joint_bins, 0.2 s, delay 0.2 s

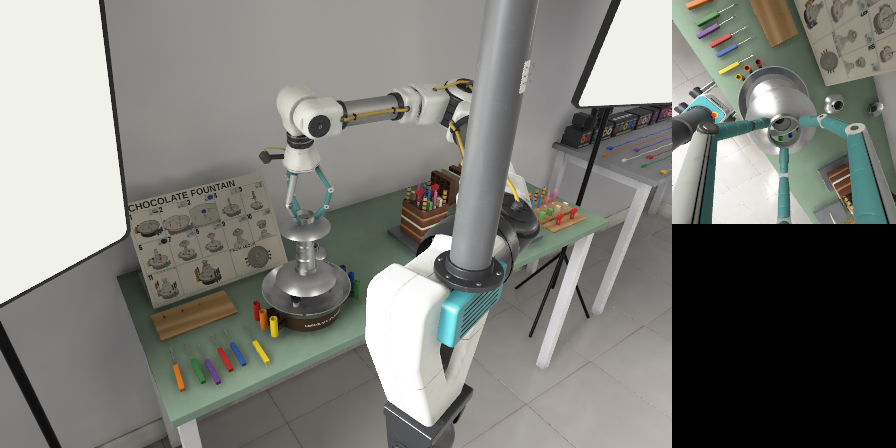R joints 114 51 -99 123 100 -94 143, 514 -218 309, 9 -10 -99, 29 -95 13, 48, tips 0 -29 198, 27 16 199, -26 15 199. Torso joints 391. Base. Camera -228 483 907, 57 -63 -52, -74 -67 1

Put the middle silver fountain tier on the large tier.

122 129 126 130 123 132 129 48 128 128 128 127 129 128 128 128 128 128 128 128 128
